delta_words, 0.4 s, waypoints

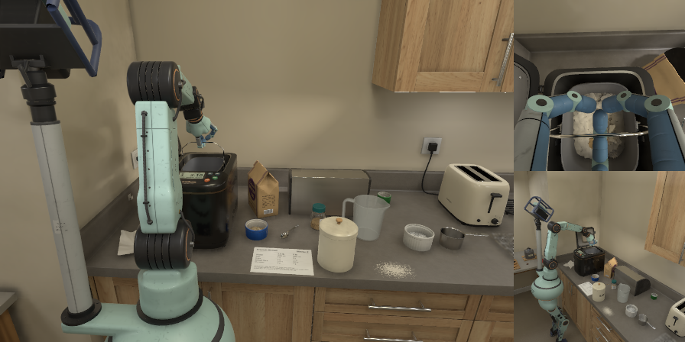R -212 349 1224, 7 76 65, 82 32 -47, 6, tips 0 -13 133, 11 6 133, -6 5 129. Base. Camera 699, 0 37 93, 100 1 0

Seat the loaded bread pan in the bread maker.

R left 1 down 1 tipaway 0 close 1i500500500m500498500 B500500500
